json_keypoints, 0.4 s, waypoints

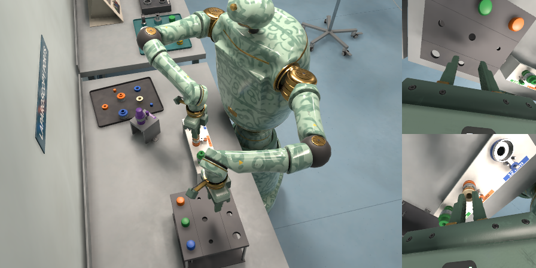R 381 44 152, 0 0 -100, -87 -49 0, 14. L 538 362 231, 0 0 -100, -23 -97 0, 40. Base. Camera 920 810 1254, -38 -52 -76, -80 59 0
{"right": {"points": [381.1, 44.7, 272.2, 395.5, 52.7, 152.1, 366.1, 36.2, 152.2]}, "left": {"points": [538.8, 361.7, 351.1, 531.5, 333.1, 231.0, 545.2, 391.2, 231.2]}, "base": [0.0, 0.0, 0.000]}

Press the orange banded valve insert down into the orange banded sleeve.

{"right": {"points": [380.5, 44.8, 259.5, 395.0, 52.7, 139.5, 365.5, 36.3, 139.6]}, "left": {"points": [538.7, 361.4, 351.2, 531.5, 332.9, 231.1, 545.2, 391.0, 231.3]}}
